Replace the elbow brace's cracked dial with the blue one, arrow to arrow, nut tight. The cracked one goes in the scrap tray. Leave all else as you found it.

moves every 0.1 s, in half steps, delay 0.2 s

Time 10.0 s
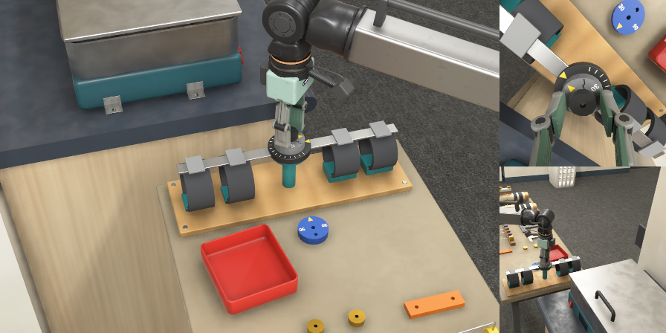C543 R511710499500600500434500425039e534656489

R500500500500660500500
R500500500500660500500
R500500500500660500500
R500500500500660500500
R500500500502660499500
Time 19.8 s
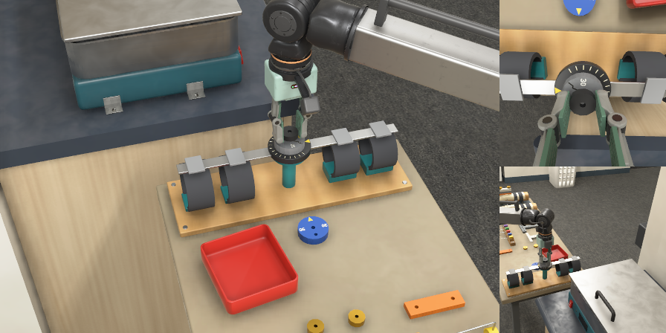C543 R511709499500600500410500457028e534655489

R502500499500340500500
R502500499500340500500
R502500499500340500500
R502500499500340500500
R502500499500340500500
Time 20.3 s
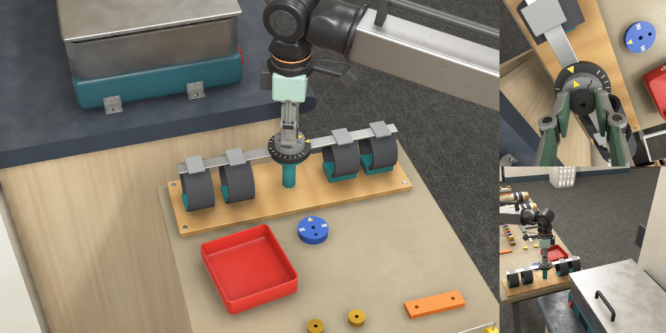C543 R511709499500600500499500400028e534655489

R500500500500340500500
R500500500500338500500
R500500500500338500500
R500500500500340500500
R500500500500340500500
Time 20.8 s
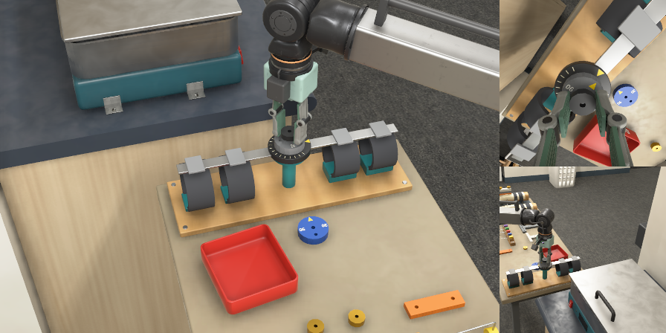C543 R511709499500600500589500455028e534655489

R500500500500342500500
R500500500500350500500
R500500500500368500500
R500500500500408500500
hold
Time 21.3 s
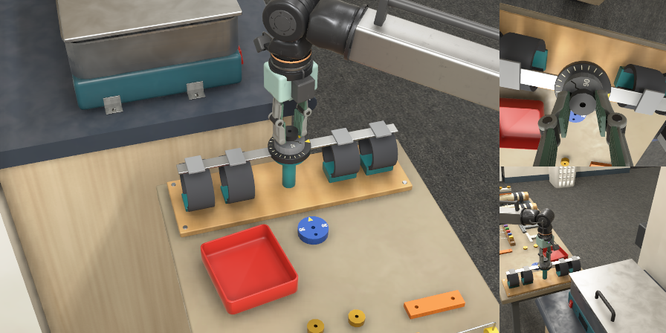C543 R511709499500600500581500558028e534655489

hold
hold
hold
hold
R500500500500514500510
R500500500500534500500
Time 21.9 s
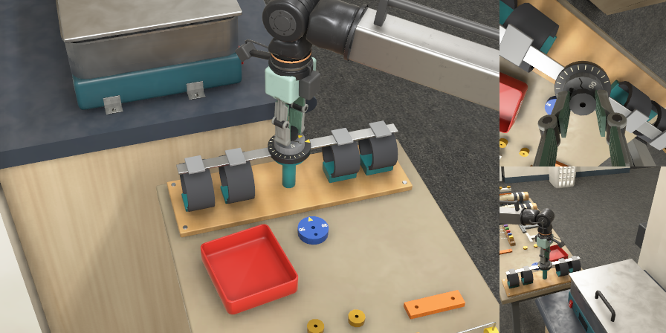C543 R511709499500600500560500580028e534655489

R500500500500576500500
R500500500500614500500
R500500500500642500500
R500500500500654500500
R500500500500658500500
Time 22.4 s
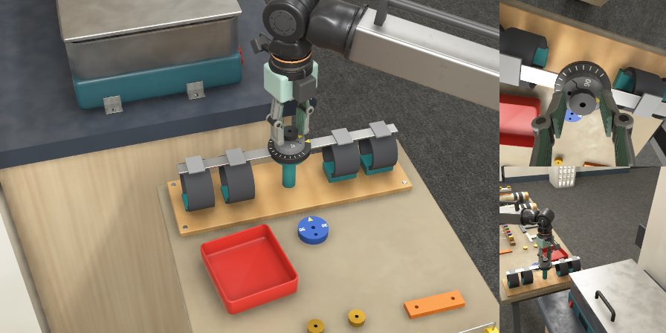C543 R511709499500600500593500538038e534655489

R500500500500660500500
R500500500500660500500
R500500500500660500500
R500500500499660498500
R500500500499660498500
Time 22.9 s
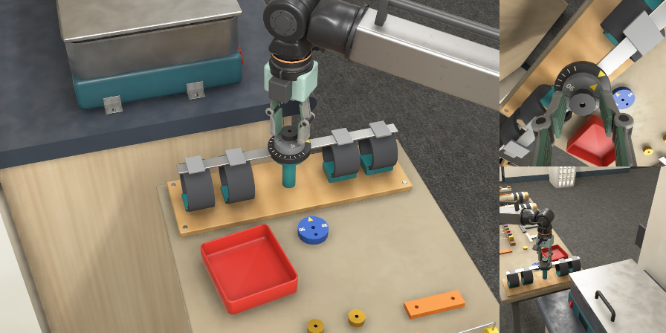C543 R511709499500600500582500443038e534655489

R500500500499660498500
R500500500502660499500
R500500500502660499500
R500500500502660499500
R500500500500660500500
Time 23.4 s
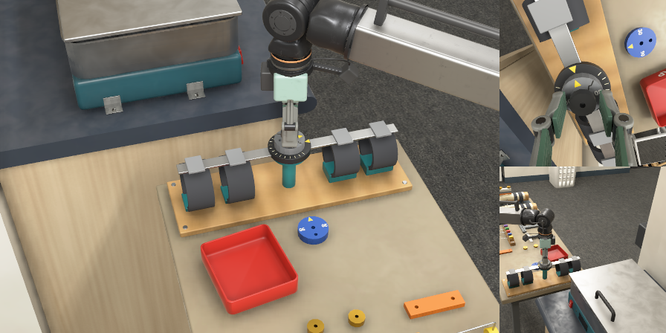C543 R511709499500600500473500404038e534655489

R500500500500660500500
R500500500500660500500
R500500500500660500500
R500500500500660500500
R500500500500660500500
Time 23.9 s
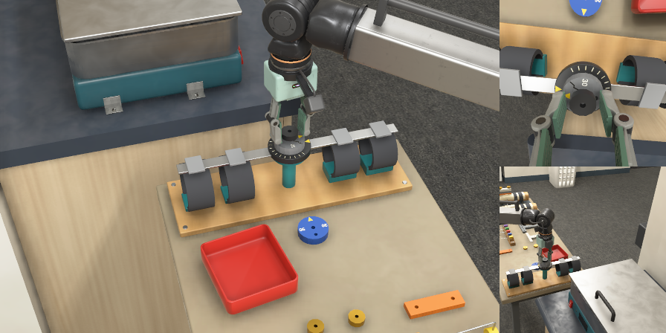C543 R511709499500600500404500471038e534655489

R500500500500660500500
R500500500500660500500
R500500500500660500500
R500500500502658499500
R500500500502648499500
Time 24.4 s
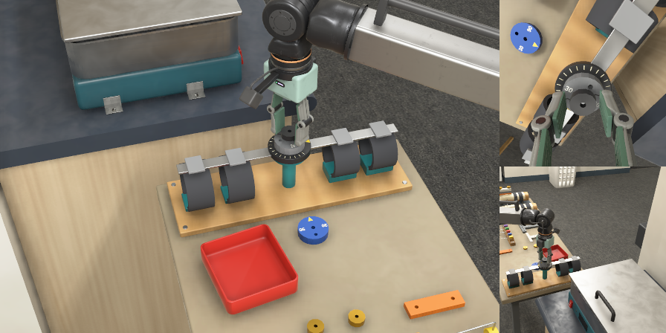C543 R511709499500600500432500573038e534655489

R500500500500632500500
R500500500500592500500
hold
hold
hold
